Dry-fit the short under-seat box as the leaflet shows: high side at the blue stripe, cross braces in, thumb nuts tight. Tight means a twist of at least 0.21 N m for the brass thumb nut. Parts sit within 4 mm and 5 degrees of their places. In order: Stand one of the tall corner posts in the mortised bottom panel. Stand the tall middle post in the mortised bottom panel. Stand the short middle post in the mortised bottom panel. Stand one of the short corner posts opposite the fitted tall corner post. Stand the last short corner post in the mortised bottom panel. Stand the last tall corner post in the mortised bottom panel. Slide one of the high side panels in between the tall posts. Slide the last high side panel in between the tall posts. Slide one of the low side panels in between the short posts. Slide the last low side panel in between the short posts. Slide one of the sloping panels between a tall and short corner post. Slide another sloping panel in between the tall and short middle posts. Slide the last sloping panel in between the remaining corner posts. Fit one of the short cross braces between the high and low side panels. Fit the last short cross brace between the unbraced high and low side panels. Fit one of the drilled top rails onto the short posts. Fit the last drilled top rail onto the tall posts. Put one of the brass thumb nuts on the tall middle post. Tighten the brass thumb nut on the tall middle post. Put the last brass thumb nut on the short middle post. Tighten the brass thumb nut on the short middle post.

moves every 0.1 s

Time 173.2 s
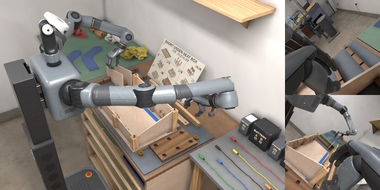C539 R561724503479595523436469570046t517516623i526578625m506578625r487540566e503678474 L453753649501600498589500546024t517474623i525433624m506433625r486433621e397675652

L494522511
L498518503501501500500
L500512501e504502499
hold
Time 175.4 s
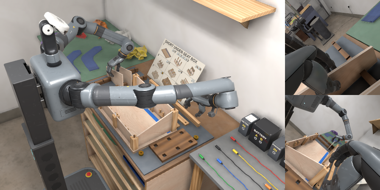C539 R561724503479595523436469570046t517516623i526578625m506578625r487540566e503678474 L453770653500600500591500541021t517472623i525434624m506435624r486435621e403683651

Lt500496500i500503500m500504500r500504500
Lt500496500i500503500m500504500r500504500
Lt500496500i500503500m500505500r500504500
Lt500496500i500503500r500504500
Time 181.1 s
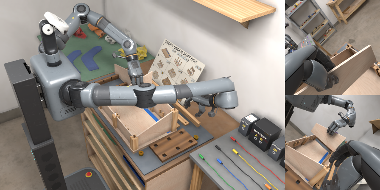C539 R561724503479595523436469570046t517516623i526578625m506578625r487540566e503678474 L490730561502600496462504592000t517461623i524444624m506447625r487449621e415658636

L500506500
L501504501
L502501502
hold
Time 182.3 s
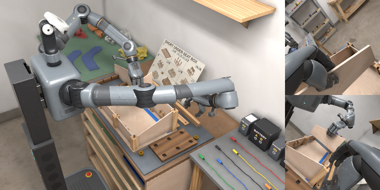C539 R561724503479595523436469570046t517516623i526578625m506578625r487540566e503678474 L491732562503600496461505592000t517461623i524444624m506447624r487450620e416659637

hold
hold
L500504500
L500509500
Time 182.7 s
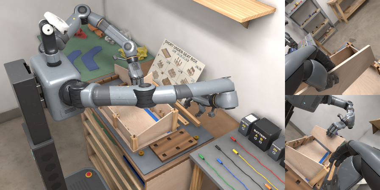C539 R561724503479595523436469570046t517516623i526578625m506578625r487540566e503678474 L491734562503600496461505592000t517461623i524444624m506447624r487450620e416660637

L501512500501501500500
L501512500
L500512500501501500500
L500511500
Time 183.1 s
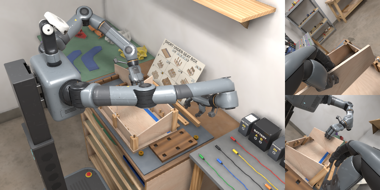C539 R561724503479595523436469570046t517516623i526578625m506578625r487540566e503678474 L491739562502600497463503593000t517461623i524444624m506447624r487450620e418662636

L501510500
L502510500
L502510501
L503509501500499500500
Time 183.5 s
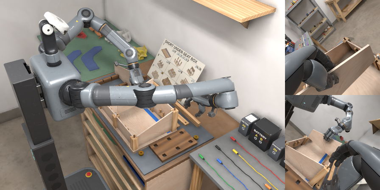C539 R561724503479595523436469570046t517516623i526578625m506578625r487540566e503678474 L492743562502600497462503593000t517461623i524444624m506447624r487450620e420664636

L502506501
hold
Lt503470486m500511494
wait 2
L499500500501501500500
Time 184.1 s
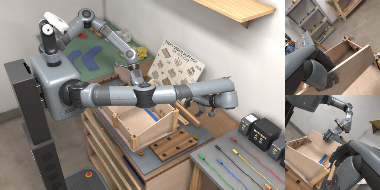C539 R561724503479595523436469570046t517516623i526578625m506578625r487540566e503678474 L492745562502600497462503592000t517461623i524444624m506447624r487450620e420665636

L499501500502501499500
L499503500
L499504500
L500505500
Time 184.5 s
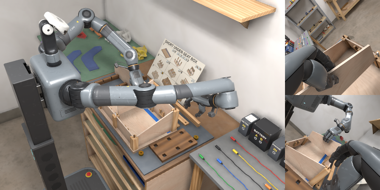C539 R561724503479595523436469570046t517516623i526578625m506578625r487540566e503678474 L492746563503600499462502593000t517461623i524444624m506447624r487450620e421665636

L500505500
L499503499
L498501499
L498500500
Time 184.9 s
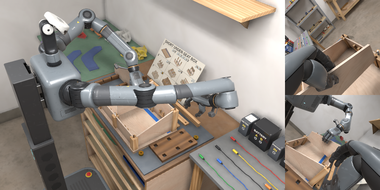C539 R561724503479595523436469570046t517516623i526578625m506578625r487540566e503678474 L492748562503600499463502593000t517461623i524444624m506447624r487450620e421666636

L499500501500501500500
L499500501
L499500500500501500500
L499500501500501500500
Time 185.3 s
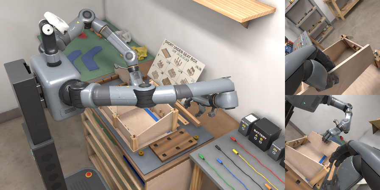C539 R561724503479595523436469570046t517516623i526578625m506578625r487540566e503678474 L492748563503600499464502593000t517461623i524444624m506447624r487450620e421666636

L499500501500501500500
L499500499
L499501498500499500500
hold
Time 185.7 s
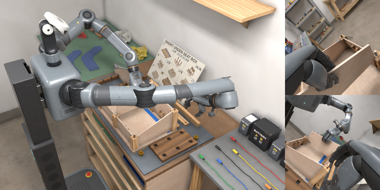C539 R561724503479595523436469570046t517516623i526578625m506578625r487540566e503678474 L491748562503600499464502593000t517461623i524444624m506447624r487450620e421666636

hold
hold
L500503500
L500508500
L499515500
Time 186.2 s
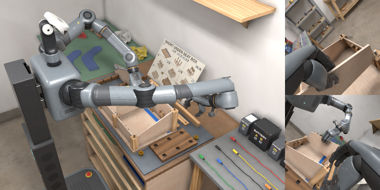C539 R561724503479595523436469570046t517516623i526578625m506578625r487540566e503678474 L491750562503600499464502593000t517461623i524444624m506447624r487450620e422667636

L500520500
L500524500
L500525500
L500522500499500501500
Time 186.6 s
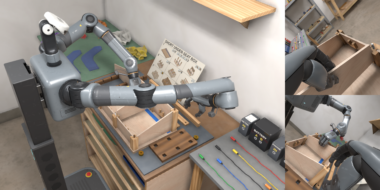C539 R561724503479595523436469570046t517516623i526578625m506578625r487540566e503678474 L491760562502600499464502593000t517461623i524444624m506447624r487450620e424673636

L499517500
L499512499
L500509500
L500507500
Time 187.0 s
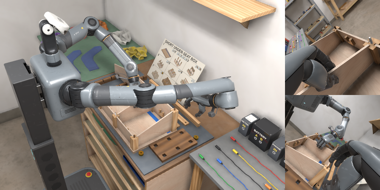C539 R561724503479595523436469570046t517516623i526578625m506578625r487540566e503678474 L491766562501600498464502593000t517461623i524444624m506447624r487450620e425678636

L500506500
hold
L499501500
hold
hold
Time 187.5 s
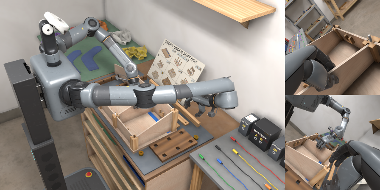C539 R561724503479595523436469570046t517516623i526578625m506578625r487540566e503678474 L491767562502600498463502593000t517462623i524444624m506447624r487450620e426679636

Lt501484494i499508497m500506497r500502499
Lt500501500i500501500m500501500r500501500
Li500499500m500499500r500499500
Lt500501500i500498500m500498500r500498500
Lt500501500i500497500m500497500r500497500
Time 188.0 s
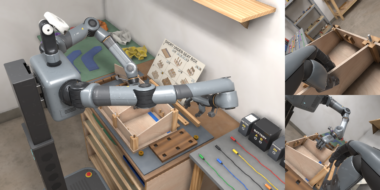C539 R561724503479595523436469570046t517516623i526578625m506578625r487540566e503678474 L491768562502600498464502593005t517464624i525442624m506445625r487449620e426679636

Lt500502500i500497500m500497500r500497500
Lt500509500i501491500m500490500r499489500
Lt500509500i501491500m500489500r499491500
Li501494500r499491500
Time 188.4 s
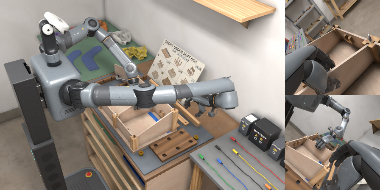C539 R561724503479595523436469570046t517516623i526578625m506578625r487540566e503678474 L491768562501600498464502593021t517472624i525433624m506435625r486439620e426679636

Li500499500r499492501
Lt500501500
hold
Lr500499500
hold
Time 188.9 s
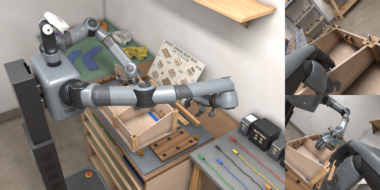C539 R561724503479595523436469570046t517516623i526578625m506578625r487540566e503678474 L491768562501600498464502593024t517474624i525433624m506433625r486433621e426679636

L500497500
L500493500
L500487500
L500479500
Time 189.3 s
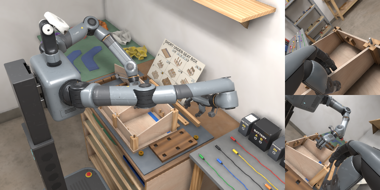C539 R561724503479595523436469570046t517516623i526578625m506578625r487540566e503678474 L491764562501600498464502593024t517474624i525433624m506433625r486433621e425677636

L499473504500501500500
L497471511500504500500
L494476523501510500500
L491485538501517500500
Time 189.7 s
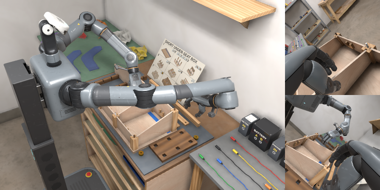C539 R561724503479595523436469570046t517516623i526578625m506578625r487540566e503678474 L489752569502600499474502596024t517474624i525433624m506433625r486433621e420671639

L489493548500521500500
L487498555500523500500
L487500557500524500500
L487501556501525501500
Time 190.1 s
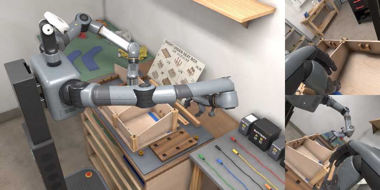C539 R561724503479595523436469570046t517516623i526578625m506578625r487540566e503678474 L484751592502600498508502600024t517474624i525433624m506433625r486433621e412676645

L486501556501526501500
L487501556501525501500
L487501557501525501500
L486501557501525500500e504499498
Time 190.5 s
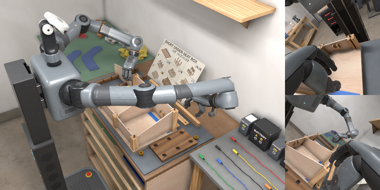C539 R561724503479595523436469570046t517516623i526578625m506578625r487540566e503678474 L479751616502600498544501590024t517474624i525433624m506433625r486433621e411678647

L486501558501525500500e504500498
L487500557502525500500e505502498
L486501556502525501500e507502497
L486501556502525501500
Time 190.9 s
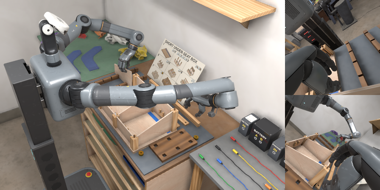C539 R561724503479595523436469570046t517516623i526578625m506578625r487540566e503678474 L473751641501600499573500568024t517474624i525433624m506433625r486433621e412678646

L487502554501524501500
L488505549501522501500
L491510538501518500500
L494516526501512500500
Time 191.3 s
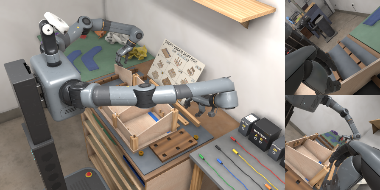C539 R561724503479595523436469570046t517516623i526578625m506578625r487540566e503678474 L468754659501600498590500544024t517474624i525433624m506433625r486433621e414681645

L497518513502506500500
L499515505
L500509501501501500500
hold
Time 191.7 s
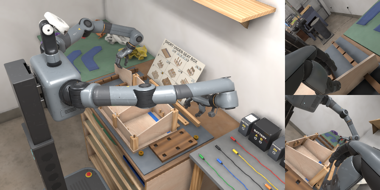C539 R561724503479595523436469570046t517516623i526578625m506578625r487540566e503678474 L468759662501600500591499541024t517474624i525433624m506433625r486433621e415684645

hold
hold
L499503500
L499506500
L499512500500500501500
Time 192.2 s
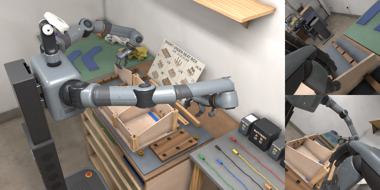C539 R561724503479595523436469570046t517516623i526578625m506578625r487540566e503678474 L468761662501600500591499541024t517474624i525433624m506433625r486433621e415684645

L498516500
L498519500
L499518500
L500513500
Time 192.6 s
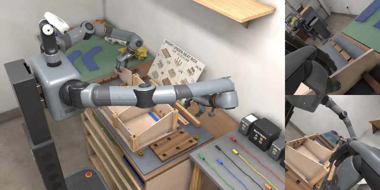C539 R561724503479595523436469570046t517516623i526578625m506578625r487540566e503678474 L467768662500600500591500541024t517474624i525433624m506433625r486433621e417689644

L500508500
L500504500
hold
hold
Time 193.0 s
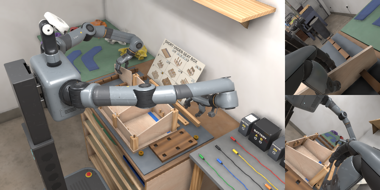C539 R561724503479595523436469570046t517516623i526578625m506578625r487540566e503678474 L467771662500600500591500541024t517474624i525433624m506433625r486433621e417690644

hold
Lt500494500i500503501m500505500r500505500
hold
Li500504500m500505500
Lt500495500i499507500m500506500r500505500
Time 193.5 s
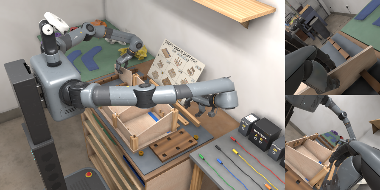C539 R561724503479595523436469570046t517516623i526578625m506578625r487540566e503678474 L467771662500600500591500541015t517468624i525437625m506438625r486438621e417690644

Lt500496500m500505500r500505500
Lt500496500i499506500m500506500
Lt500495500i499507500m500506500r500505500
Lt500495500i499507500m500506500r500505500
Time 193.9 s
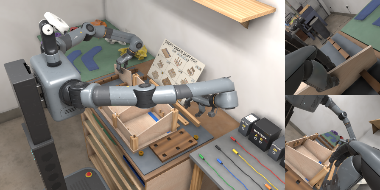C539 R561724503479595523436469570046t517516623i526578625m506578625r487540566e503678474 L467771662500600500591500541004t517464624i524443626m506445625r487443621e417690644

Lt500495498i500504498m500502499r501506500
Lt502482493i499510495m500503497r501506500
Lt504470486i499516491m500506495
Lt504468484i498519491m500508495r500505498
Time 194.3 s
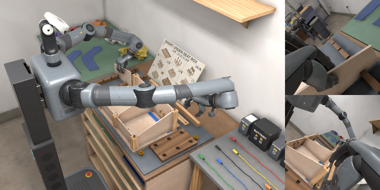C539 R561724503479595523436469570046t517516623i526578625m506578625r487540566e503678474 L467771662500600500591500541000t517462623i524444625m506446624r487448622e417690644

Li498520491m500509496r501506497
hold
L500497500
L500493500
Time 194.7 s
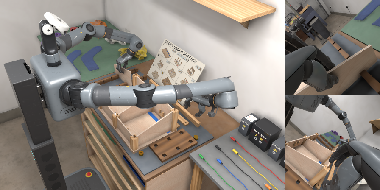C539 R561724503479595523436469570046t517516623i526578625m506578625r487540566e503678474 L467770662500600500591500541000t517461623i524444625m506446624r487448621e417690644

L500486500
L499478500
L499469499
L500460499
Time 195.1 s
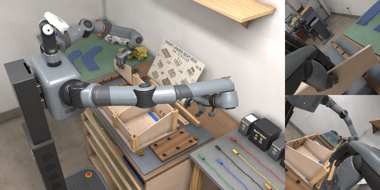C539 R561724503479595523436469570046t517516623i526578625m506578625r487540566e503678474 L467759662500600500591500541000t517461623i524444625m506446624r487449621e415685645

L500453499
L500446498500499501500e494472498
L499443493500495501500
L499445486500490500500
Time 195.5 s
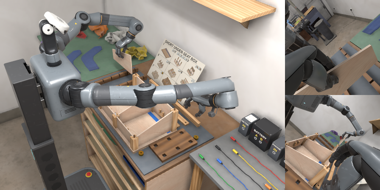C539 R561724503479595523436469570046t517516623i526578625m506578625r487540566e503678474 L467736659500600500589500546000t517461623i524444625m506446624r487449621e412673645

L498452476500482500500
L496462465500473501500
L496475456500466500500
L496487452499463500500e469488507
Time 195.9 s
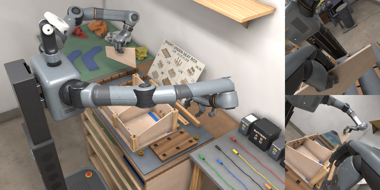C539 R561724503479595523436469570046t517516623i526578625m506578625r487540566e504678474 L466722644500600501563499578000t517461623i524444625m506446624r487449621e402666647

L495495450499461500500
L495498449499461500500
L495498448499461500500
L496498449499461499500
